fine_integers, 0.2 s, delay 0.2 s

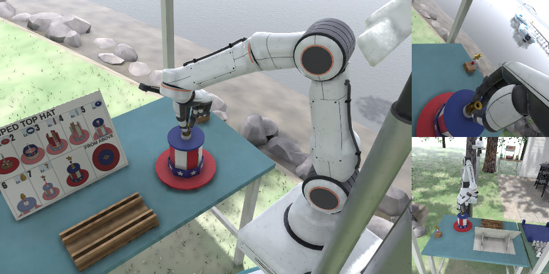R 578 43 1021, 0 1 -100, 47 -88 -1, 12, tips 19 49 176, 33 84 177, 9 81 176, -14 59 80, -31 59 72. Base. Camera -168 661 1857, 53 -51 -68, -66 -75 4
57778,4256,102061,-30349,-7662,-93,1226,1917,4879,17600,3326,8373,17743,893,8096,17612,-1433,5881,8019,-3100,5926,7245,0,0,0

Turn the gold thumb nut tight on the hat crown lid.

58227,4392,101988,-30784,6004,83,0,2417,6079,17300,3271,7912,17569,894,8073,17565,-1487,6059,7903,-3044,5931,7221,-5,6,1
